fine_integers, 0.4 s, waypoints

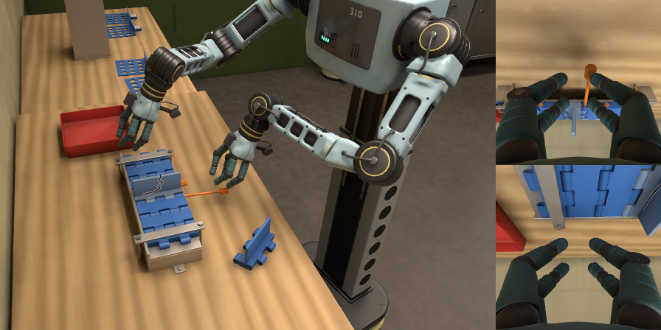R 603 -219 156, 48 -12 -87, 25 97 0, 25, tips 19 -20 132, 19 21 131, -19 21 131, -19 -21 131. L 429 -47 78, 48 -12 -87, 25 97 0, 26, tips 19 21 131, 19 -21 131, -19 -20 131, -19 20 131. Base. Camera 951 761 836, -48 -64 -60, -82 57 5
60314,-21857,15569,3354,26014,-827,2466,1857,-2011,13161,1857,2074,13118,-1857,2072,13118,-1857,-2053,13119,42867,-4669,7779,3304,26036,-868,2596,1858,2128,13122,1857,-2088,13135,-1857,-1988,13078,-1857,1953,13076,0,0,0

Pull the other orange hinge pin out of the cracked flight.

60371,-21972,15518,3356,26019,-808,2509,1857,-2011,13163,1857,2077,13123,-1857,2076,13123,-1857,-2050,13123,48020,-9719,6061,3395,25959,-916,2610,1858,2053,13117,1857,-2050,13126,-1857,-2061,13106,-1857,2020,13096,6,18,-1
